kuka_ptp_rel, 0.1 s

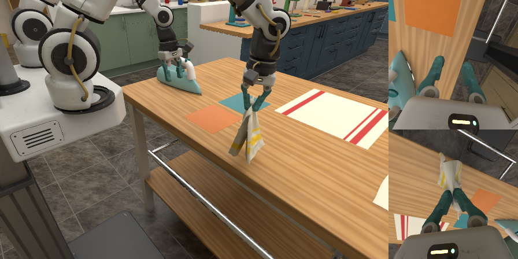R joints 24 28 -10 103 4 55 -73, 395 -397 1061, -9 3 -100, -60 80 8, 2. L joints -4 30 29 110 -10 37 -55, 411 -43 1037, 3 -17 -98, -100 1 -3, 34. Torso joints 760. Camera -76 -713 1344, 55 63 -54, 75 -66 0

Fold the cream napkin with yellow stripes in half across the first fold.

R: PTP_REL {A1 -0.01, A2 -0.09, A3 0.04, A4 0.13, A5 -0.05, A6 -0.06, A7 0.06}
R: GRIP(0.0)
L: PTP_REL {A1 0.08, A2 -0.06, A3 0.03, A4 0.09, A5 0.04, A6 -0.04, A7 -0.07}
